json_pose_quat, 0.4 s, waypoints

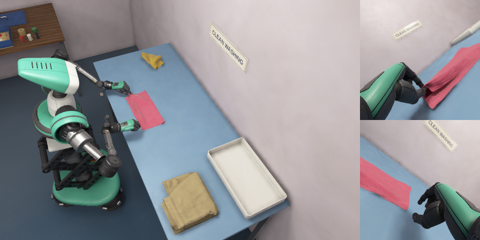R 435 -145 856, 54 -2 -84, 84 -4 54, 13, tips 15 27 124, 15 66 125, 7 44 74, -10 40 66, -21 39 60. L 497 198 844, 63 -33 -71, -62 34 -71, 0, tips 16 -40 123, 16 -54 125, 6 -45 63, -10 -43 56, -22 -41 51. Base. Camera 190 -1274 2320, 28 57 -77, 91 -42 2
{"right": {"position": [0.435, -0.145, 0.856], "rotation": [0.202, 0.693, 0.664, 0.197], "gripper": 0.013, "thumb": [0.015, 0.027, 0.124], "index": [0.015, 0.066, 0.125], "middle": [0.007, 0.044, 0.074], "ring": [-0.010, 0.040, 0.066], "little": [-0.021, 0.039, 0.060]}, "left": {"position": [0.497, 0.198, 0.844], "rotation": [0.200, -0.471, 0.794, -0.327], "gripper": 0.000, "thumb": [0.016, -0.040, 0.123], "index": [0.016, -0.054, 0.125], "middle": [0.006, -0.045, 0.063], "ring": [-0.010, -0.043, 0.056], "little": [-0.022, -0.041, 0.051]}, "base": [0.000, 0.000, 0.000]}

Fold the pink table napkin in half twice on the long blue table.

{"right": {"position": [0.435, -0.145, 0.855], "rotation": [0.203, 0.693, 0.663, 0.197], "middle": [0.006, 0.045, 0.073], "ring": [-0.010, 0.041, 0.066]}, "left": {"position": [0.494, 0.201, 0.843], "rotation": [0.180, -0.427, 0.819, -0.338], "thumb": [0.020, -0.070, 0.108], "index": [0.023, -0.023, 0.107], "little": [-0.021, -0.041, 0.051]}}
